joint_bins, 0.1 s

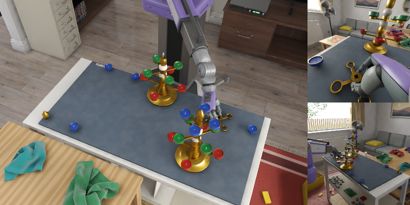R joints -49 71 134 -12 -26 59, 516 561 31, -8 49 -87, 99 15 0, 10, tips 15 23 122, 16 64 123, 7 32 72, -8 28 66, -17 31 57. Torso joints 686. Base. Camera 1427 774 1163, -56 -35 -76, -53 85 0

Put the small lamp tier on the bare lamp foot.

131 134 121 142 123 110 0 128 128 128 128 128 128 128 129 127 128 129 127 128 128 128 128 128 128 128
